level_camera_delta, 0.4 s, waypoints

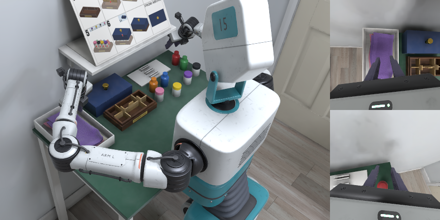R 122 1111 1611, -28 81 52, 88 0 47, 44. L -275 1053 1019, -16 95 28, 56 -15 82, 37. Base. Camera 1194, 5 70 71, 100 -8 0

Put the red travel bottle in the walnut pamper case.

R511490478 L500500500 B500500501
